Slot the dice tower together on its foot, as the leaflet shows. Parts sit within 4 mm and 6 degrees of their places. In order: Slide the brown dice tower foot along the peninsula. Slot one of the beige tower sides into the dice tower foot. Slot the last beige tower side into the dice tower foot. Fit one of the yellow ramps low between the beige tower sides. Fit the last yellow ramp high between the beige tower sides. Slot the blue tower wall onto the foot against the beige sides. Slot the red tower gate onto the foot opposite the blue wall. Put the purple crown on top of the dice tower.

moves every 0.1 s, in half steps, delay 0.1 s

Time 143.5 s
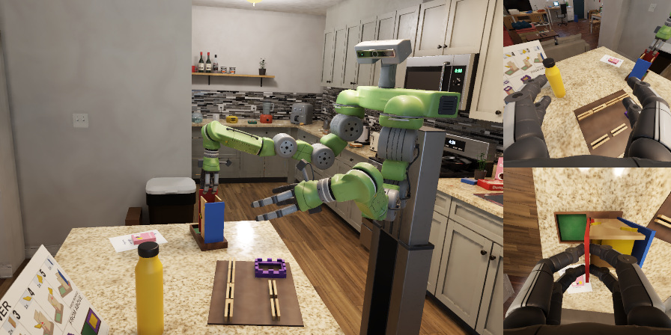C514 R460619633493600499538502407000t519493645i518508646m482508646r482493645e540570646 L516581489417538540544500590120t519568647i518432647m482432647r482568647e605589524

hold
hold
Rt500531479m500456463r500542467
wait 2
R504500500
R506504496
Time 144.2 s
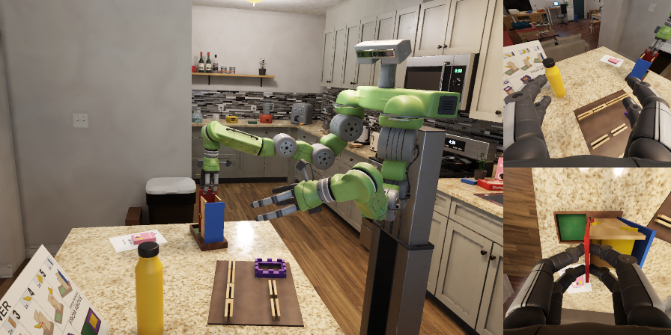C514 R460619633493600499538502407000t519493645i518508646m482507646r482493645e540570646 L516581489417538540544500590120t519568647i518432647m482432647r482568647e605589524

R506506496502500498500
R506506498
R504506500
R504508500
R504508502
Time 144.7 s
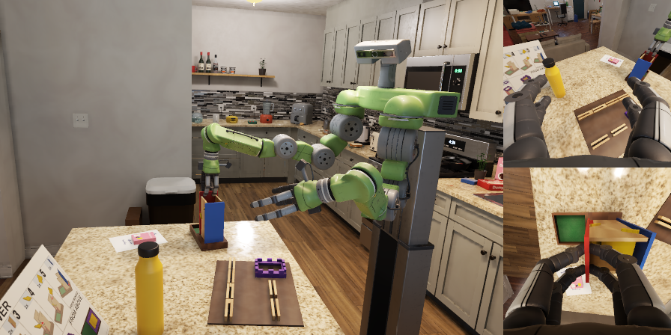C514 R461621632494600500538502407000t519493645i518508646m482507646r482493645e540571645 L516581489417538540544500590120t519568647i518432647m482432647r482568647e605589524

R504510502500502502500
R502514502
R502518500
R504520500
R504518500502500500500
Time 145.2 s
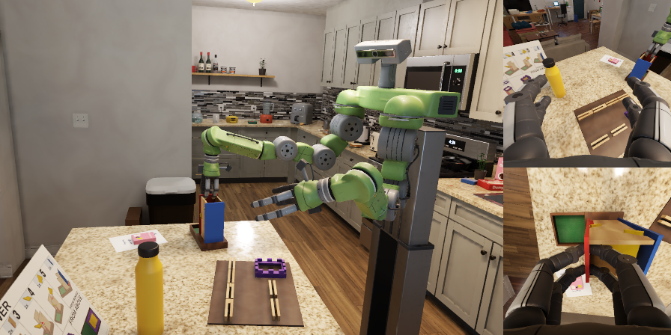C514 R461625632494600500537503407000t519493645i518508646m482507646r482493645e540573645 L516581489417538540544500590120t519568647i518432647m482432647r482568647e605589524

R502512502
hold
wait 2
R502510502
R502514502
hold
